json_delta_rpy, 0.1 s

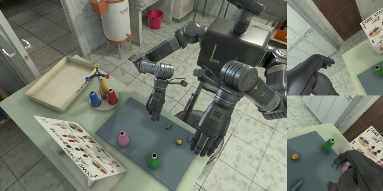R 488 -153 162, 0 1 -100, 97 23 0, 36, tips 15 21 124, 23 72 126, 6 72 125, -10 40 66, -22 39 59. L 603 71 380, 0 0 -100, -100 0 0, 96, tips 15 12 123, 21 -106 124, 4 -106 125, -13 -107 122, -28 -104 102. Camera 938 78 941, -51 -36 -78, -56 83 -1

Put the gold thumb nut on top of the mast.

{"right": {"position": {"x": 1.0, "y": 20.8, "z": -10.8}}}
